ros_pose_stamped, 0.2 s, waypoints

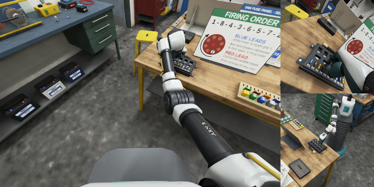R 718 -240 66, 4 -3 -100, 83 -55 5, 0, tips 15 38 125, 17 55 125, 6 44 75, -10 40 66, -21 39 59. Base. Camera 103 -3 530, 59 -1 -81, -1 -100 0
pose: {position: {x: 0.7179, y: -0.2397, z: 0.0663}, orientation: {x: 0.881, y: 0.471, z: 0.011, w: 0.024}}
gripper: {position: 0.0000}
thumb: {thumb_x: 0.0151, thumb_y: 0.0380, thumb_z: 0.1245}
index: {index_x: 0.0166, index_y: 0.0554, index_z: 0.1249}
middle: {middle_x: 0.0062, middle_y: 0.0437, middle_z: 0.0746}
ring: {ring_x: -0.0099, ring_y: 0.0399, ring_z: 0.0664}
little: {little_x: -0.0213, little_y: 0.0386, little_z: 0.0595}
base: {forward: 0.0000, left: 0.0000, turn_left: 0.000}

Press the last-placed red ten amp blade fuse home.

pose: {position: {x: 0.7177, y: -0.2396, z: 0.0605}, orientation: {x: 0.881, y: 0.471, z: 0.011, w: 0.024}}
thumb: {thumb_x: 0.0151, thumb_y: 0.0379, thumb_z: 0.1239}
index: {index_x: 0.0166, index_y: 0.0556, index_z: 0.1250}
middle: {middle_x: 0.0063, middle_y: 0.0438, middle_z: 0.0742}
ring: {ring_x: -0.0099, ring_y: 0.0401, ring_z: 0.0667}
little: {little_x: -0.0211, little_y: 0.0386, little_z: 0.0594}
